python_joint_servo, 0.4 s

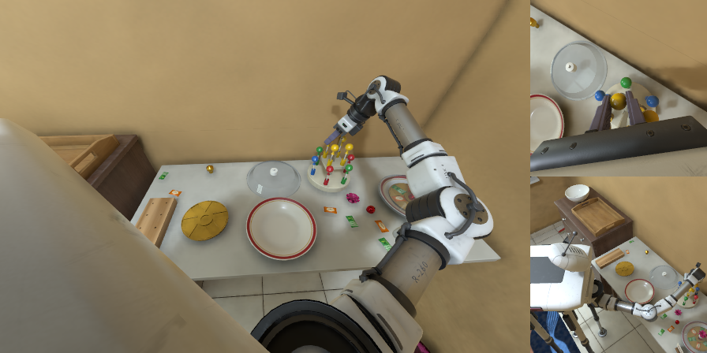R joints 26 94 -72 65 -74 89 -40, 869 167 961, 2 46 -89, 99 -12 -4, 26. Torso joints 536. Base. Head 34 44. Camera 238 46 1331, 60 40 -69, 56 -83 0
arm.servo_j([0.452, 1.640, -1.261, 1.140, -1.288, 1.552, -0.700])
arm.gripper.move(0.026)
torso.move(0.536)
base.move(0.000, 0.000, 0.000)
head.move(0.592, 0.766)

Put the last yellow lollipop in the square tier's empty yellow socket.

arm.gripper.move(0.041)
